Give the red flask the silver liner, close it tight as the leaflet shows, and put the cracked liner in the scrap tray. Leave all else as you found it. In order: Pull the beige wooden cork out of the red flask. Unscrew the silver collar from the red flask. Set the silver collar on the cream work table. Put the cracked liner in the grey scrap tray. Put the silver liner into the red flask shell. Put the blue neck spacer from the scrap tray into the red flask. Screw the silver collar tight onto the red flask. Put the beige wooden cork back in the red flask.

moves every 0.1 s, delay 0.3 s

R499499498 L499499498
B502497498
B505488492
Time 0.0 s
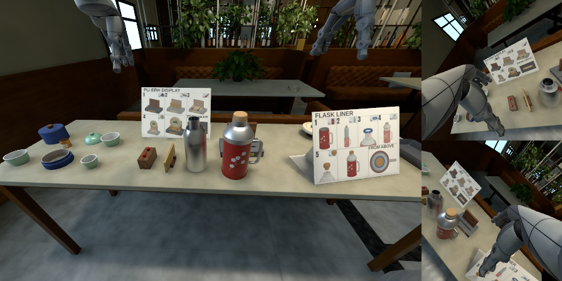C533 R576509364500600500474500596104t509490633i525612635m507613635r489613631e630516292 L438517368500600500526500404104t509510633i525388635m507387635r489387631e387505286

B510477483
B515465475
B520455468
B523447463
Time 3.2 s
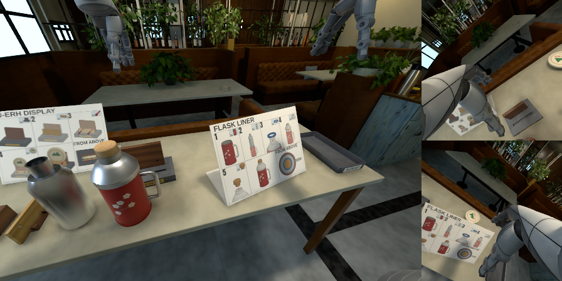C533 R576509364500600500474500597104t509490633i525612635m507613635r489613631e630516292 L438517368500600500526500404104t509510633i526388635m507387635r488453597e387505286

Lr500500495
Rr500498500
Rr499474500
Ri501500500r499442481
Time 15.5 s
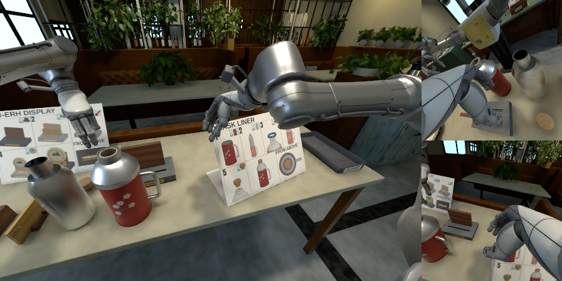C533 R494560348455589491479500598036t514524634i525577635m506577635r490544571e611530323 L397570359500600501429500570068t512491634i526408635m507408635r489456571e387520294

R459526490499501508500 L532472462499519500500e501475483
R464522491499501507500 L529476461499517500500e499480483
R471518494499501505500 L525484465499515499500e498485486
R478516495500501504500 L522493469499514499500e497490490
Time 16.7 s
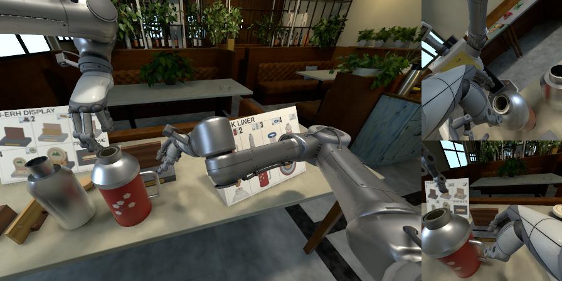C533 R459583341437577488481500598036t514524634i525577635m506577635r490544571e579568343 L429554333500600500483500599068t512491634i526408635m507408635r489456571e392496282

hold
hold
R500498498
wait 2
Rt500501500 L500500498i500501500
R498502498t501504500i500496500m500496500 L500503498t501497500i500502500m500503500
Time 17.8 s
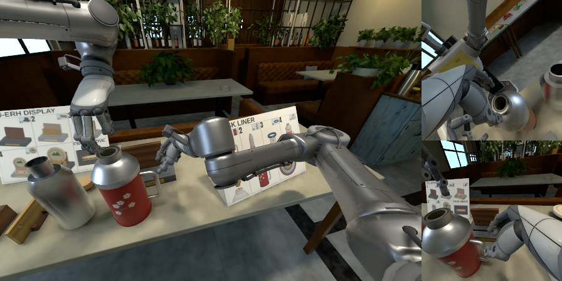C533 R459583340437577488481500598032t515527634i525575635m506575635r490544571e579568343 L429556333500600500483500599065t512490634i526409635m507409635r489456571e392497283

R485519495t500501500i500499500m500499500r500499500 L501517498e498507504
R486518495500501500500t500503500i500498500m500498500r500500499 L500512498e498507504
R488514496t499495502i500502501m500501501r500500501 L500507498e499505503
R492509496
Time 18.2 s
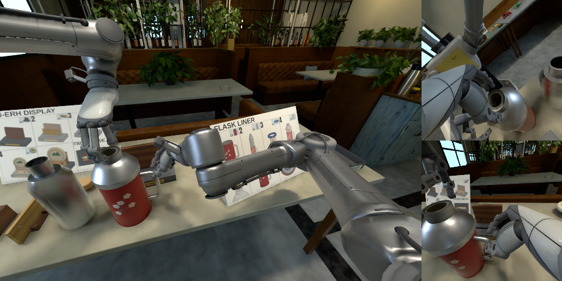C533 R453590339437577489482500598018t516535633i525569634m506570634r490544570e573573343 L429564333500600500483500599062t512488634i526411635m507410635r489456571e391499284

R495505497500501501500
Rt500499500
R500501499
hold
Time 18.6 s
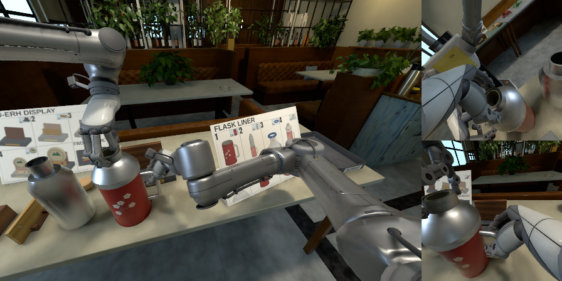C533 R449595338437577489483500599023t515531634i525571635m506570635r490544571e568578343 L429567333500600500483500599062t512488634i526411635m507411635r489456571e390501284

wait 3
L501499499
hold
hold
L501499499
R500499499
hold
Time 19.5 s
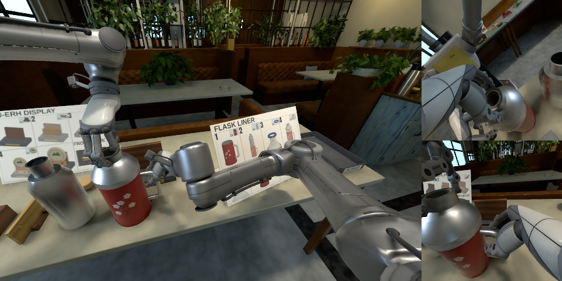C533 R449596338436576489484500599024t515530634i525571635m506570635r490544571e567580343 L429566333500600500483500599062t512488634i526411635m507411635r489456571e390501284

Rt501504500i500497500m500497500 Lt500497500i500504500m500504500
Rt501506500i500495500m500495500 Lt501496500i500505500m500505500
Lt501496500i500505500m500505500
Rt501505500i500495500m500495500 Lt501496500i500505500m500505500
Rt501504500i500495500m500495500 Lt501496500i500505500m500505500
Rt501504500i500495500m500495500 Lt500501500i500499500m500505500
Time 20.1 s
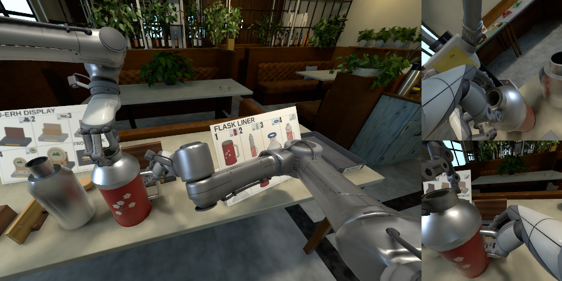C533 R449596338436576489484500599016t516535634i525567635m506566635r490544571e567580343 L429566333500600500483500599055t513485634i526415635m507415635r489456571e390501285

Rt501504500i500495500m500495500 Lt501489498i499505499m500505498r500500499
Rt501504500i500495500m500495500 Lt502476496i499511498m499510497r500500497
Rt501504500i500494500m500495500 Lt503466492i499517497m499515495
Rt501504500 Lt503467492r500500497
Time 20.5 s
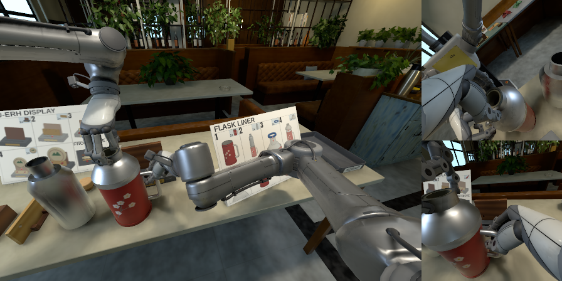C533 R449596338436576489484500599005t517540634i525561636m506560635r490544571e567580343 L429566333500600500483500599052t513485634i526416635m507418636r489456571e390501285

Rt501507497i499496498m500497498r500500499 L500499498501495500500t503467491i498518496m500517495r500500497
Rt502518493i498491496m500492496r500500497 L500499498501485500500t503467491r500500497
Rt502520491i497490495m499491495 L500499499500478499500t503467491r500500497e494499494
Rt501509497i499494498m499496498r500500497 L500499499500474499500t503467491r500499497
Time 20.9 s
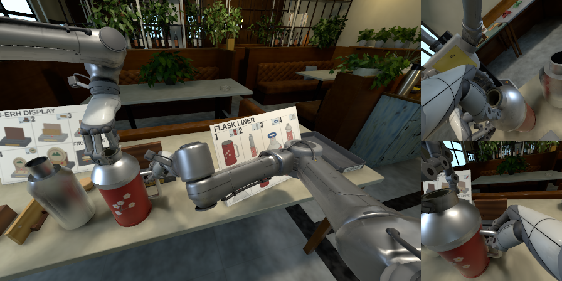C533 R449596338436576489484500599000t517544635i526556636m506555635r490544571e567580343 L429567333500600500483500599048t513482634i526418635m507418635r489456568e390501284

Rt499500500i499497499m499500500r500500497 L500499499500473500500t503467492i497518497r500499497
Rt500498500i500497499m501500500r500500497 L499499499500473500500t503468492r500499497e481510491
Rt500499500r500500497 L498499499500473500500t503468491r500499498e475517490
Rt500501500i499495499m500498499r499501498 L498499499500472500500t503468491i495520496e473519488
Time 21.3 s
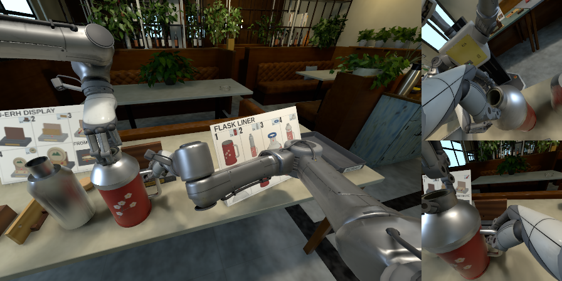C533 R448596338436576489484500599000t518548633i526558636m506554635r490544568e567579343 L430566333500600500455500589047t513481634i528417635m507419635r489456563e388499281

Rt500501500i499496499 L499500499500472499500t503468492m499513496r500498499e474517486
Rr500501500 L499500499501473499500t502470492i496521495m500510497e474517485
Rr500500501 L499500498501479499500t502470491i497526494m500508498e480515488
Rt501513495i498493497m499493496 L499500498500488499500t502471491
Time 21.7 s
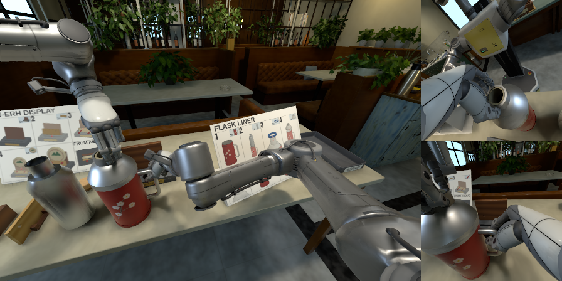C533 R448596338436576489484500599000t518546633i526557636m507556636r489544564e567579343 L430566333499600500426500568042t514478633i527417636m507425634r489454561e379504277

Rt503525489i496487494m499487493 Lt501474492i498528493m500503500
Rt503530485i496485493m499485491r500501498 Lt501474492i498529493
Rt503528486r500501497 Lt501473492m500501501
Rt503527486 Lt500486496i498514497
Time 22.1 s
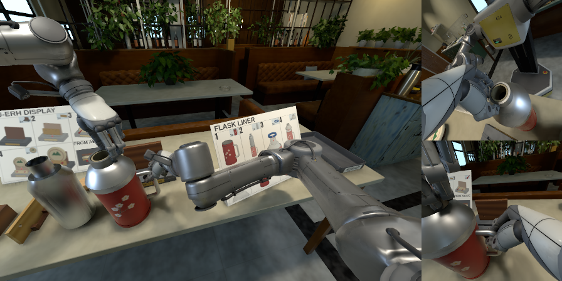C533 R448596338436576489484500599000t518546633i526555635m507556635r489545565e567579344 L430566333500600500412500548029t515471633i525418636m506434631r489453560e372508272

Rt503527487r500501498 Lt500500499i499500500m500500499
Rt503526487i494487494r500501498 L499500498t500501500i499499500m500499499
Rt503526487 L500499498m500498500
Rt503526487 L500498498500500501500t500501500i500500499m500498500
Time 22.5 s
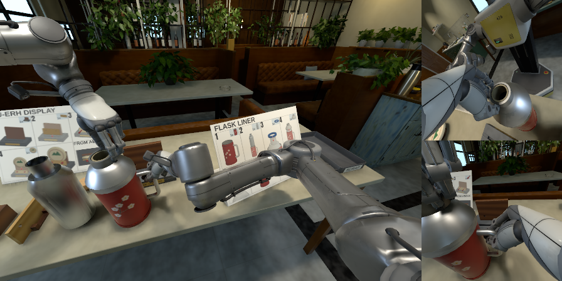C533 R448596337436576490484500599000t518549632i528554635m504554635r489546562e566580343 L430566333501600500412500548030t515472633i526418636m506435632r489453560e372508271

Rt503526487 Lm500498500
Rt503526487 L500496497t499504500i500497500m500494500
Rt503526487 L501492497t498510500i500493500m501483502r500502505
Rt503526487 L501487498t498515500i500489500m501477502
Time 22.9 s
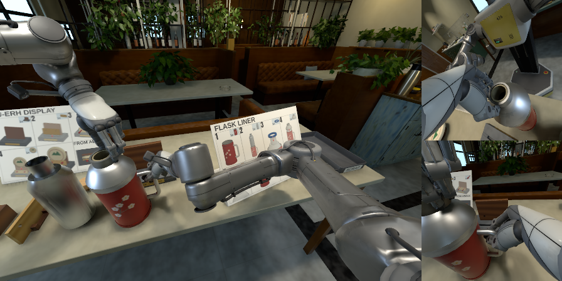C533 R448596337436576490484500599000t518549632i528554635m504554634r489546560e566580343 L430565333500600500412500547035t515475633i526415635m506432632r489453560e372508271

R503497501500500499500t503525487 L501482498t497517500i500489500m501474501r500501506e499504503
R502497500t502524487 L501482499t498513500i500491500r500501506e499506504
Rt502521489i494487494m501494496 L500487499i500493500m500493501
Rt502523487i493486493m501493495 L501492499500505500500t500502500i500497500m500500501r500501503
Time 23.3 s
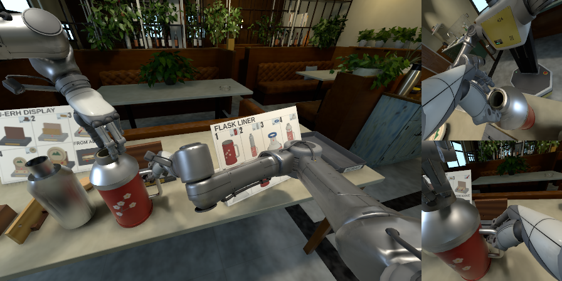C533 R448596338436576490484500599000t519551632i528555635m505549632r489546560e567580343 L429562333500600500412500548063t512487633i526405636m507412634r489455565e372507271

Rt502523488m500493496 L502496499500512500500i500500499r500501502
Rt501516493i495487495m500497499 L502499499500522500500i500502500
Rt501514494i498486495m500500501 L501500499500532500500i500502500e518506527
Rt501515493i498485494 L501499500500538500500i500503500
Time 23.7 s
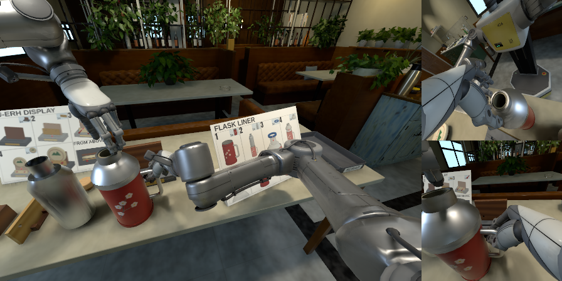C533 R449596338437577490484500599000t519552631i526558636m505547630r489546560e567579343 L429557333500600501414500552082t511497633i526397636m507400635r489456570e372508271

Rt501516492m500499499 L501499499500541501500e525501527
Rt501516493 L501500498500537501500i500501500
Rt502518491i495485494m500497498 L501499498500529501500e518500517
Rt502521489i495483493m500495497 L501499498500518501500
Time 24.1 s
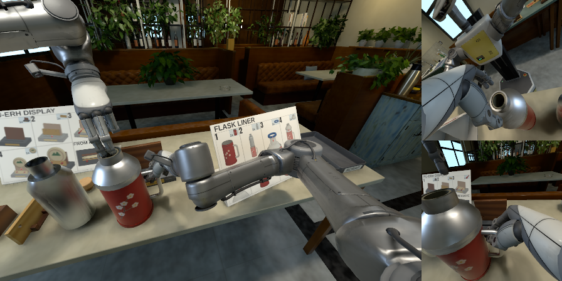C533 R449596338437577490484500599000t519552632i527558636m506547631r489546560e567579343 L429557333501600501446500584080t511497633i526401635m507401635r489457571e377511280

Rt503524487i494481492m499494497 L500499499500508501500
Rt501517492i495485494m500498499
Rt501516492
Rt501515493
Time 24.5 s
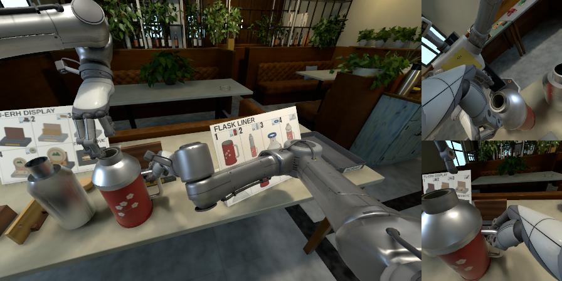C533 R449596338437577490484500599000t519552632i527558636m506546631r489546560e566579343 L429557333501600500480500598080t511497633i526401635m507401635r489457571e383510285

Rt500509496i499487495m500502501 Lt500501500i500498499
Rt501509496 L501499498t498511500i500486496m500492498r500500506
Rt501509496 Lt496525495i500470488m500479493r498488530
Rt501509497 Lt496533487i499464480m499469486r496448548
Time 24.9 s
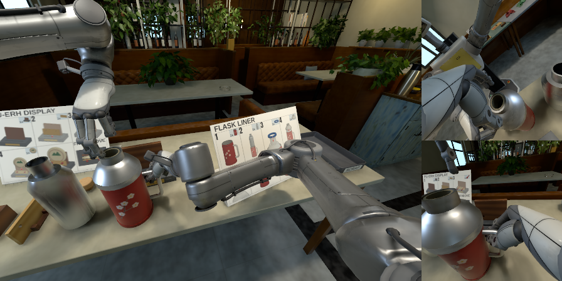C533 R449596338437577490484500599000t519552632i525559637m506546630r489546560e567579343 L429558333500600500480500598080t511497633i526401635m507401635r489457571e383511286

Rt501509497 Lt497529483i499475484m499467480r497415533
Rt501509496 Lt498518486i499485488r501421506
Rt501509496 Li500494495m500489491r503456490
Rt502508496i497489496 Lt499512490r503484493
